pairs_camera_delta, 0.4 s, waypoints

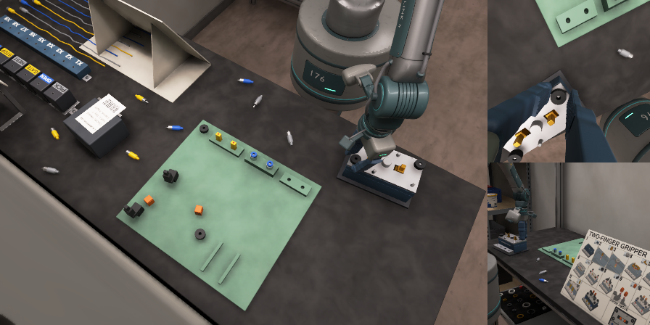R 271 -24 837, -2 37 93, -23 -91 35, 30. Base. Camera 810, -1 -49 -87

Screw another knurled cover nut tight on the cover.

position x=-4 y=+6 z=+1 rotation rx=+0.0 ry=-14.4 rz=-25.4 grip=-30
